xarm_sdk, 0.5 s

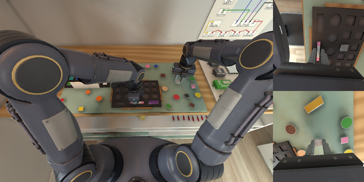R 488 -262 46, 0 0 -100, -18 -98 0, 25. L 354 4 49, 0 0 -100, 100 -3 0, 15. Base. Head -1 56. Camera 43 -3 610, 55 -1 -83, -1 -100 0
right.set_servo_cartesian([487.7, -262.3, 46.3, -180.0, 0.1, -10.4])
right.set_gripper_position(193)
left.set_servo_cartesian([353.5, 4.3, 48.6, -179.9, 0.0, 88.0])
left.set_gripper_position(114)
base.move(0.0, 0.0, 0.0)
head.move(-0.8, 56.5)

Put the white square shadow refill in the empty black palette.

right.set_servo_cartesian([488.3, -160.0, 63.4, -180.0, 0.2, -7.5])
right.set_gripper_position(147)
left.set_servo_cartesian([359.6, 121.7, 61.9, -179.9, 0.1, 73.8])
left.set_gripper_position(292)
base.move(0.1, 0.0, 0.0)
